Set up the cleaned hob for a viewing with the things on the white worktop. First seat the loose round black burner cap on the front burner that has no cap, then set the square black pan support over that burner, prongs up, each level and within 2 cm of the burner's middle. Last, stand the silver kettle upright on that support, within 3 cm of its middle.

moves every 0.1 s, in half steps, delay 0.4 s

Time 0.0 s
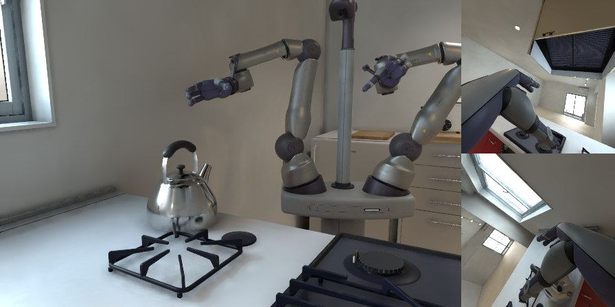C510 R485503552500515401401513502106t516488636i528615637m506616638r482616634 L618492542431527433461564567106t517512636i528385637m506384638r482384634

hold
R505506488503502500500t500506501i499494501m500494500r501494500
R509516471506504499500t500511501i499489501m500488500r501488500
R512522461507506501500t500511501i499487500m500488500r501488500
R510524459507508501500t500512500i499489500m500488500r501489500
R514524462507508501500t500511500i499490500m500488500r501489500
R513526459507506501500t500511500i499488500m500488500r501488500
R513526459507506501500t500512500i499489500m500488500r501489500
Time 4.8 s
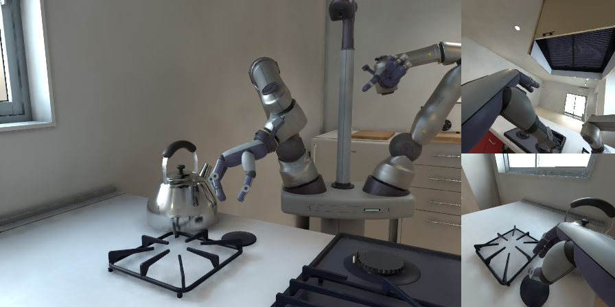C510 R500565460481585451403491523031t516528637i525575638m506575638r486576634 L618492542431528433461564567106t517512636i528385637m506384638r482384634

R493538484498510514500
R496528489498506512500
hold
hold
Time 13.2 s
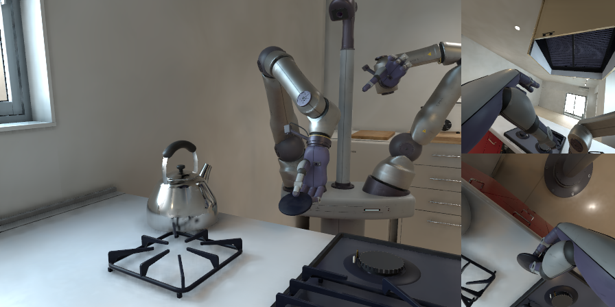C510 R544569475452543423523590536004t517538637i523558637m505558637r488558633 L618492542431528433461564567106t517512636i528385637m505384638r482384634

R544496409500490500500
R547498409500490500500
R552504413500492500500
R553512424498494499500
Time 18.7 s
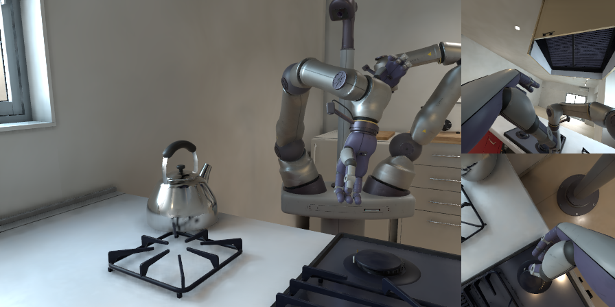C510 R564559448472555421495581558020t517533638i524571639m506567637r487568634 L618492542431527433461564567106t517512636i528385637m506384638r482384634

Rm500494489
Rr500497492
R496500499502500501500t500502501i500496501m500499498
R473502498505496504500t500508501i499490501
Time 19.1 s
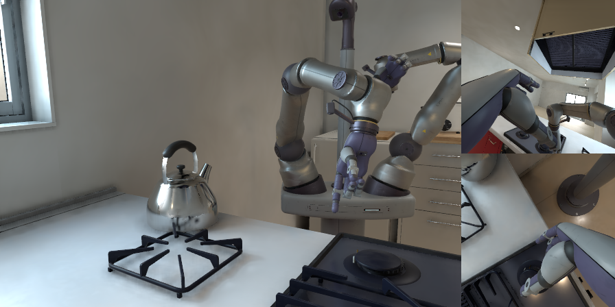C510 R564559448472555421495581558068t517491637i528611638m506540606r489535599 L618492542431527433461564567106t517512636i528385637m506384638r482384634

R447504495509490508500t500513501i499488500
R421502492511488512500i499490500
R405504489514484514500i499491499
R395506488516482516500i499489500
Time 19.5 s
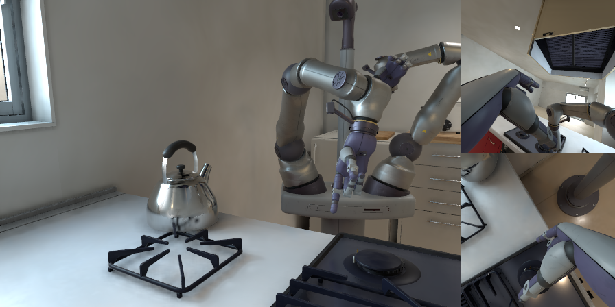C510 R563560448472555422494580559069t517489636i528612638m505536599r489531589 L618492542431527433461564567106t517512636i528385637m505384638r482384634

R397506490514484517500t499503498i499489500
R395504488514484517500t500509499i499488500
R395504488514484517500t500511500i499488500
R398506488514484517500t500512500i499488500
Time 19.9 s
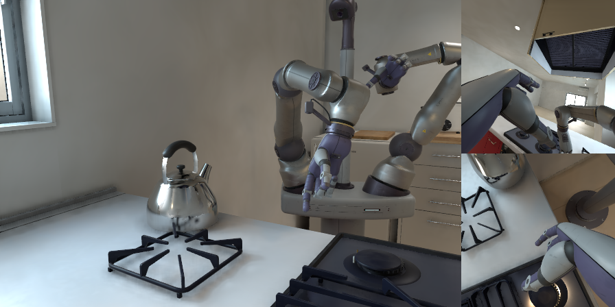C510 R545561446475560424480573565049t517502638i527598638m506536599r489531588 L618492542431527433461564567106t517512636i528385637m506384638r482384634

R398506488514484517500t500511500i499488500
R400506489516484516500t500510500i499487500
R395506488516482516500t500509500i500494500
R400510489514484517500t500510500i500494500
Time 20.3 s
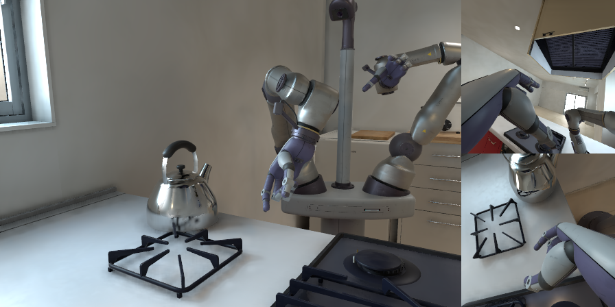C510 R522562444477566428463562569033t517510637i525583638m506536599r489531588 L618491542431527433461564567106t517512636i528385637m505384638r482384634

R400516492514484517500t500510500i500497500
R407530496514482517500t500511500
R413542501516482518500t500506499i499492498m500500499r500500499
R441546505514484517500t500501500i500499500m500501500r500500501
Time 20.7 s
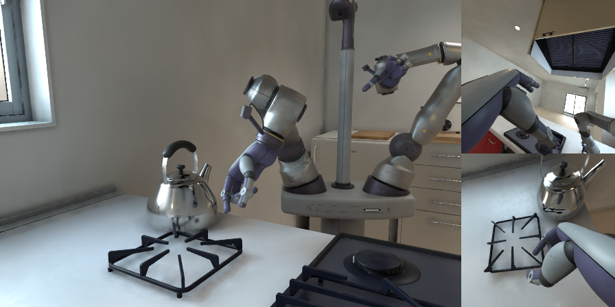C510 R499564441478572434447548570015t517522637i524571638m505536599r489531588 L618491542431527433461564567106t517512636i528385637m505384638r482384634

R464544506510488513500t500501500i500499500m500501500r500500501
R486526504505492507500t500509498i499493498m500499497r500499497
Rt500501500i500502500m500499500r500500499
Rt499501500
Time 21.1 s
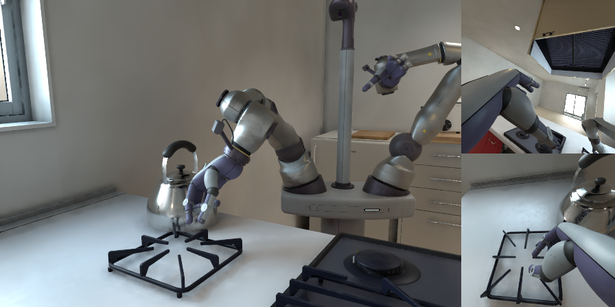C510 R481570441478576439435535567003t517533637i524567638m505536599r489531588 L618492542431527433461564567106t517512636i528385637m506384638r482384634

Rt500498501m500500502r500500502
R500502500
R500516500r500500501
R499530502
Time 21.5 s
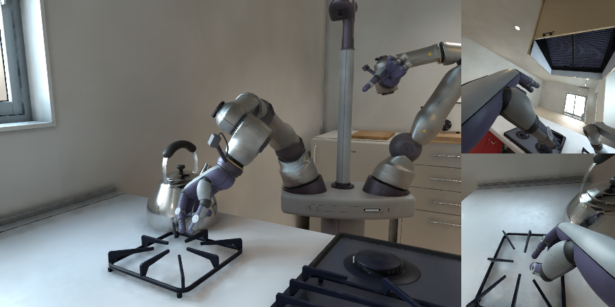C510 R477576442477578441428527564000t517536636i523563637m506536597r489530587 L618492542431527433461564567106t517512636i528385637m506384638r482384634

R499534502
R502528501
R503516500
R500506500
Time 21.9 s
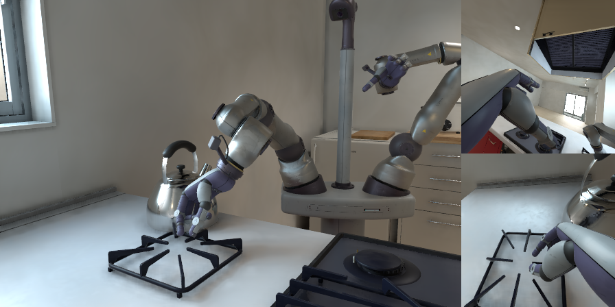C510 R477578442477578441429527564000t517535637i524567638m505536599r489530588 L618492542431527433461564567106t517512636i528385637m506384638r482384634

hold
hold
Rt500505500i500497501
hold
Rt500505500i500496500
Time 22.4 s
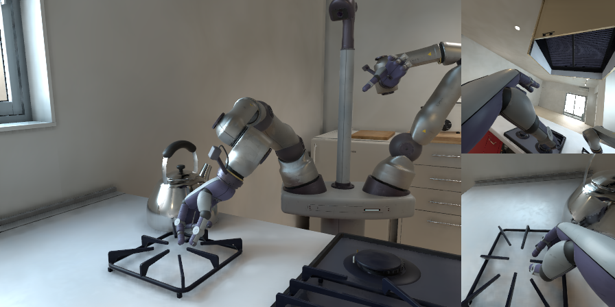C510 R477582443477578441429527564000t517535637i524566638m506536599r489530587 L618491542431527433461564567106t517512636i528385637m505384638r482384634

R501504498499500502500t499505500i499494500
Rt499501500i499494500
Ri499494500
Rt500505499i500498499m500500499r500501501
Rt500510498i500495498m500498495r500500498
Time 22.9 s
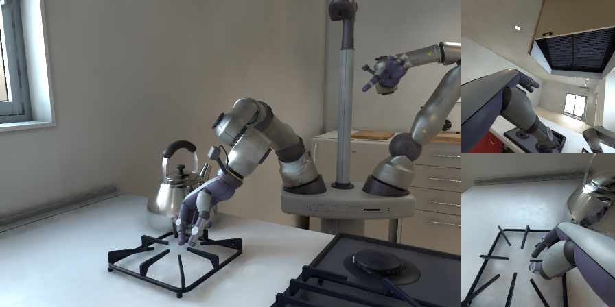C510 R476583443477578442429527564000t517537637i523563639m506536599r489530587 L618492542431527433461564567106t517512636i528385637m505384638r482384634

Rt501520494i499486493r500499496
Rt502529489i498476487m500498495r500499495
R502502501496500505500t503533486i498472484m500498495r500499495
R502498501489500507500i498474485m500498495r500499495
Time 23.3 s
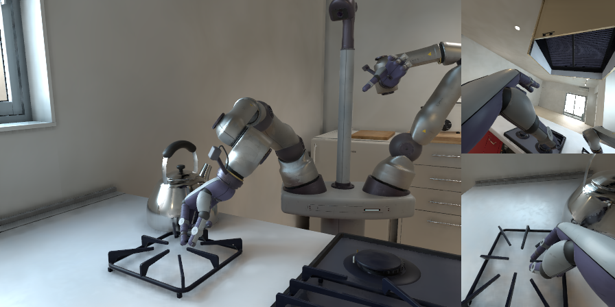C510 R476583443477578441428527564000t517537638i523557639m505537599r489530587 L618492542431527433461564567106t517512636i528385637m506384638r482384634

R503494503484500510500m500498495r500499495
R503490503483500512500t504529488i498477488m500498495r500499495
R506480499485500508500t504525490i498482491m500498495r500499495
R507464498492502506500t505528488i498479488m500498495r500500495
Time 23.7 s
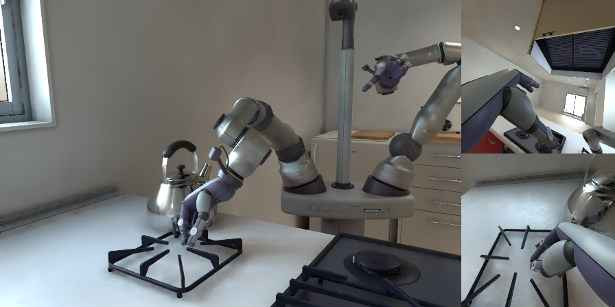C510 R476583443476577441428527564000t517540637i523555637m506537596r489529581 L618492542431527433461564567106t517512636i528385637m506384638r482384634

R515454494t505531486i498476486m500498495r500500495
R529448490t506532486i498474485m500498495
R536452488i498475486m500498495
R532462490m500498495
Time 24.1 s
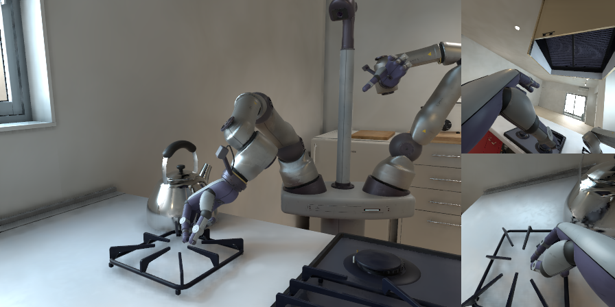C510 R477581443472568433426529560000t515540637i523555637m505537594r489528575 L618492542431528433461564567106t517512636i528385637m506384638r482384634

R521478494m500498495
R510490498
Rm500499495
hold
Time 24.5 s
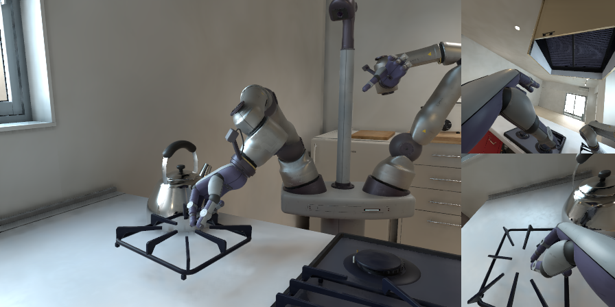C510 R482571441470567432426529561000t515540637i523554637m506536592r489528571 L618492542431527433461564567106t517512636i528385637m505384638r482384634

Rm500499495
R512498505497498500500
R534496513
R556494520497496497500t508532485m500499496
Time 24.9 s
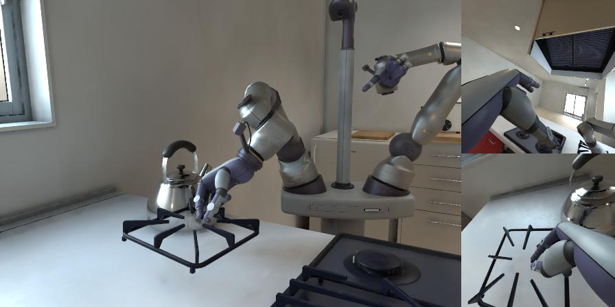C510 R485568440470567432426528561000t515540637i523554637m506536589r489528570 L618492542431528433461564567106t517512636i528385637m506384638r482384634

R576494527498496496500
R590494533498496496500
R595496532497494497500t508532486m500498497
R602496530495494496500
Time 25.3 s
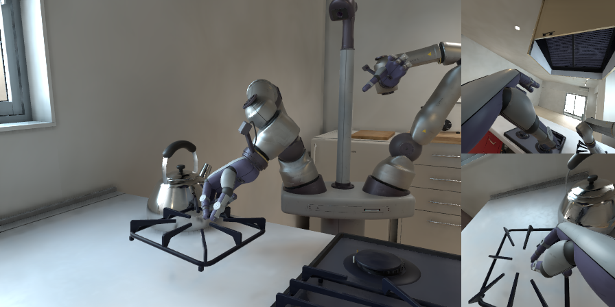C510 R490568442471567431425529560000t514540637i523554637m506536586r489528570 L618492542431528433461564567106t517512636i528385637m505384638r482384634

R600496523497494495500
R604498516498494496500m500498497
R603498505498494496500
R603502492498496496500
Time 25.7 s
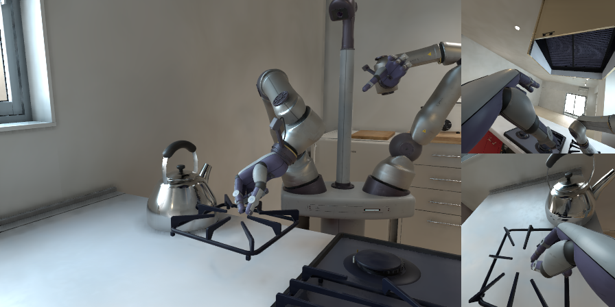C510 R510567448476566429424533556000t515541637i523555637m506535583r489528570 L618492542431527433461564567106t517512636i528385637m506384638r482384634

R602504481498498499500t509532485m500499497
R601506467
R595506454
R590510448
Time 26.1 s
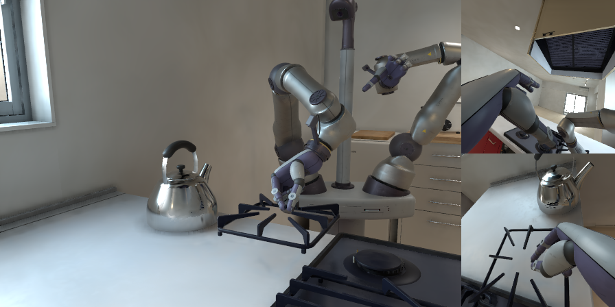C510 R533567451482566427423536552000t515541637i523555637m506534582r489528570 L618492542431528433461564567106t517512636i528385637m505384638r482384634

R590510442
R581514443
R570522447
R554526457
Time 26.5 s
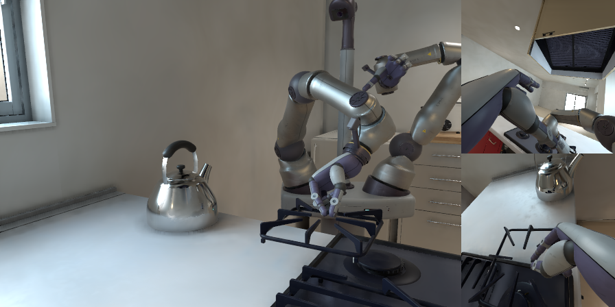C510 R555569443482566427423536552000t515541637i523555637m505533581r489528570 L618492542431528433461564567106t517512636i528385637m506384638r482384634

R535524467
R521516478
R508504491
hold
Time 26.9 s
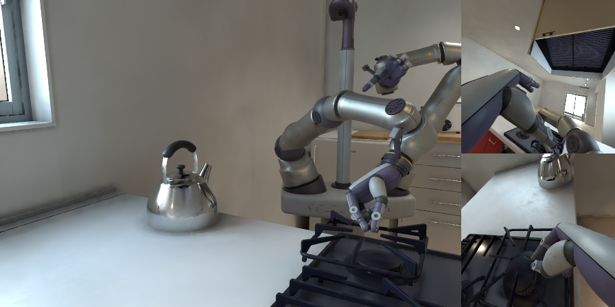C510 R572574431482567428423536552000t515541637i523555637m506533581r489528570 L618492542431528433461564567106t517512636i528385637m506384638r482384634

hold
Rt510532485m500499497
hold
R500498500
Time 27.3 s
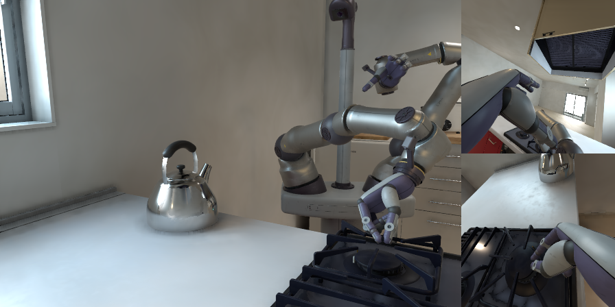C510 R576577427482566427422536552000t515541637i523555637m506533581r489528570 L618492542431528433461564567106t517512636i528385637m505384638r482384634

R500504500
R501510498
R500512497
R498510499498502499500
hold
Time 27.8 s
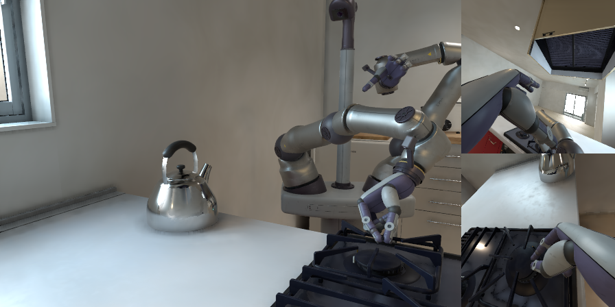C510 R576577427482566427422536552000t515541637i523555637m506533581r489528570 L618492542431527433461564567106t517512636i528385637m505384638r482384634

hold
R502504501499500502500t504512496i499495498m500500501
Rt500490499i501505501m500500501
Rt500492499m500500499
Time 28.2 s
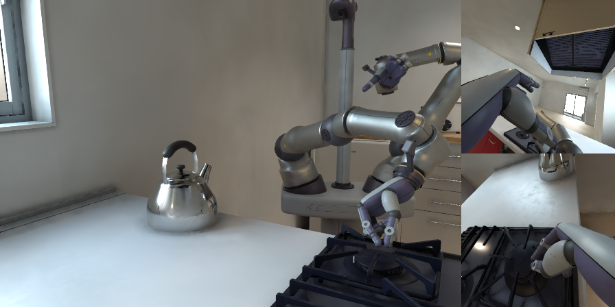C510 R576579427482566427422536552000t515541637i523555637m506533581r489528570 L618492542431527433461564567106t517512636i528385637m506384638r482384634

Rt500492498i500505501m500500499
R500504497500500500500t499494500i500506501
Rt499499501i500504501
Rt499502501
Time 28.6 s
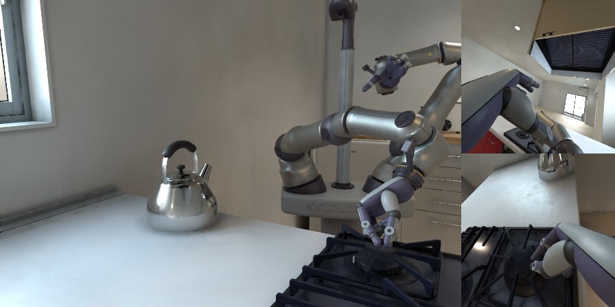C510 R575580427482566427423537552000t515539637i523556637m506533581r489528570 L618492542431527433461564567106t517512636i528385637m505384638r482384634

R500502500t500503501i501505501
Ri500507501
Ri501508502
Rt500501500i501508502
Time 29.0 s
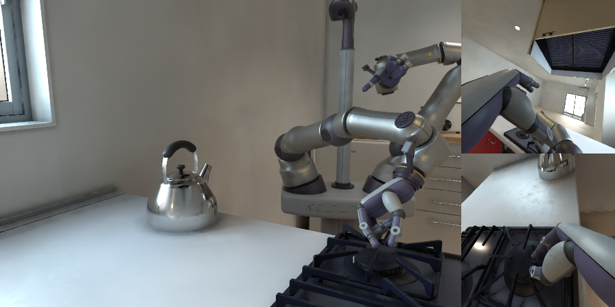C510 R576580427482566427423537552000t515530636i523560638m506533580r489528570 L618492542431527433461564567106t517512636i528385637m505384638r482384634

Ri500506502
Ri500504501
R500488503i500500501
R502464507i500497500
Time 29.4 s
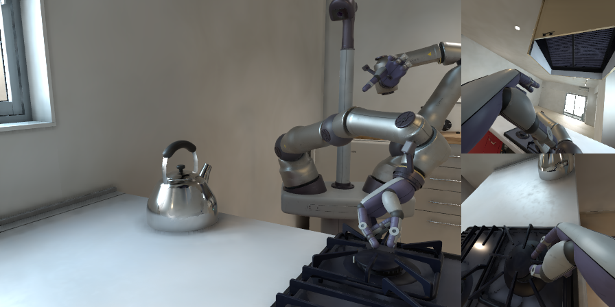C510 R576580427482566427423537552000t515533637i523563638m505533580r489528570 L618492542431527433461564567106t517512636i528385637m506384638r482384634

R495440525500502503500i499494499
R481428544501504506500i500500499
R471426554499504507500t501501500i501505500
R471436551502504507500i501506500
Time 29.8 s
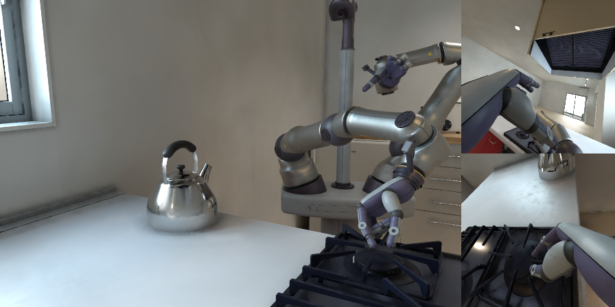C510 R576579427482566427423537552000t515534637i524567640m506533580r489528570 L618492542431528433461564567106t517512636i528385637m505384638r482384634

R481458536502502504500i500501499
R492482516i500498499
hold
hold
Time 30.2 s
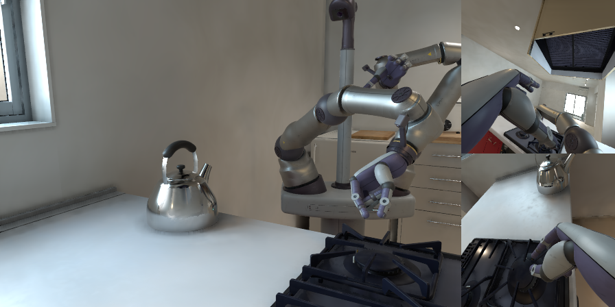C510 R572564435478565427423534553000t515534637i524565639m505533580r489528570 L618492542431527433461564567106t517512636i528385637m505384638r482384634

hold
Rt500498500i500504501m500500502
Rt500486502i502518503m500506518r500501510
Rt500472502i503530503m500532547r500513539
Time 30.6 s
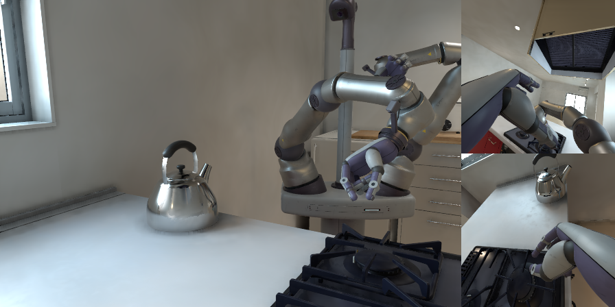C510 R569559440477565427422533554000t515535637i524566638m505533580r489528570 L618492542431527433461564567106t517512636i528385637m506384638r482384634

Rt501464501i503534501m500563554r497546561
Rt501466497i503530497m500568538r494581552
Ri502522496r494569528
Rt501489497m500521502
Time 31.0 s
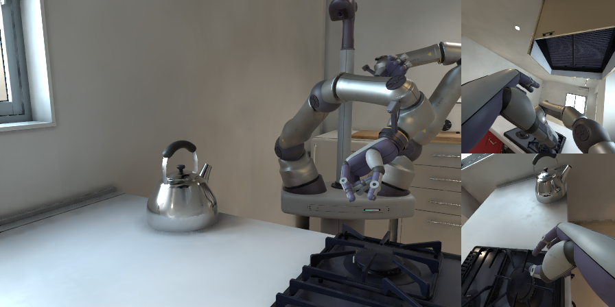C510 R569559440477565428422532554011t515528638i525575640m505535590r489528575 L618492542431527433461564567106t517512636i528385637m506384638r482384634

Rt500495499m500515500r499516498
Rr499511498
Rm500508499
R497500500t500502500i500499500m500499499r500500499
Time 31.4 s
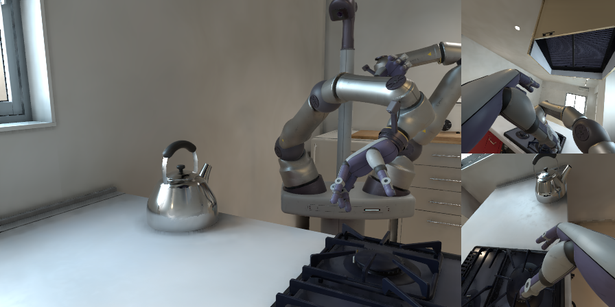C510 R569559440477565428422532554100t516491637i528611638m505604638r484603636 L618492542431527433461564567106t517512636i528385637m505384638r482384634

R484494513500502503500t500507501i499493500m500492499r501491500
R467484527t500512501i499488501m500488500r501488500
R449474543500502503500t500515501i499487500m500487500r501488500
R436468556501502506500t500513500i499488500m500487500r501488500
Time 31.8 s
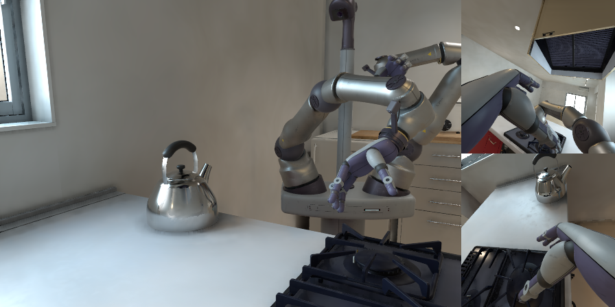C510 R569559440477565428422532554106t517488636i528615637m505616638r482615634 L618492542431527433461564567106t517512636i528385637m506384638r482384634

R429464563501502506500t500512500i499489500m500488500r501488500
R426464564502504504500t500513500i499488500m500488500r501488500
R426464561502504504500t500513500i499488500m500488500r501488500
R425464562501504506500t500511500i499489500m500488500r501489500
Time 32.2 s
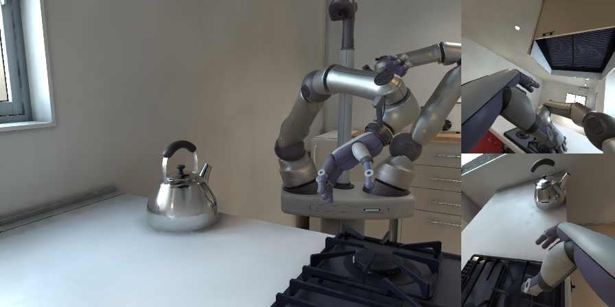C510 R561555447474564428422531555084t517501637i527602638m506602638r484602634 L618492542431527433461564567106t517512636i528385637m505384638r482384634

R426464564501504506500t500501500i500499500m500499500r500495500
R428464562502502507500t500509498i500494499m500497499r500496500
R426464564502504507500t500501500i500497500m500498500
R425464562501504506500t500503500
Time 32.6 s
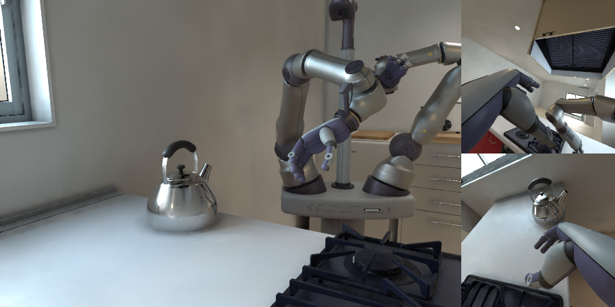C510 R544547461470563428422528556055t517516637i526587638m505587638r485587634 L618492542431527433461564567106t517512636i528385637m506384638r482384634

R428464562502504504500t500507500i500495500m500497500
R426464564501504506500t500499500i500499500m500500501
R429464560501504506500t500499500m500499500
R426464564501504506500
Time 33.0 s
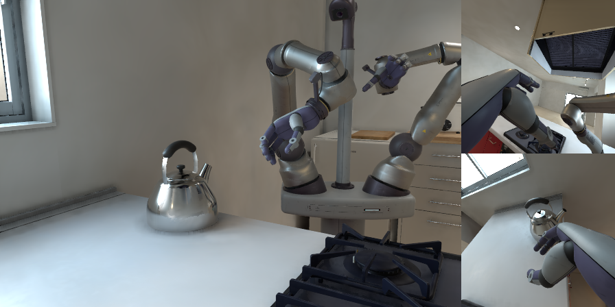C510 R528539475466562429422524558044t517522636i525582638m506583637r485582634 L618492542431527433461564567106t517512636i528385637m506384638r482384634

R428464562502502507500i500501500
R428466562501502506500
R423472558501504506500
R419482557501504506500
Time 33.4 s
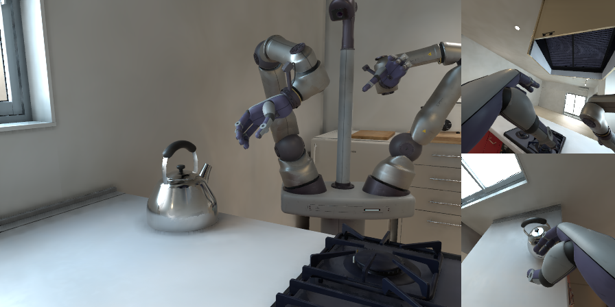C510 R511530489462560430423521560042t517522636i525580638m505581638r485582634 L618492542431527433461564567106t517512636i528385637m505384638r482384634

R414498551501504506500
R414514541501504506500
R427526525501504506500
R446530515501504506500
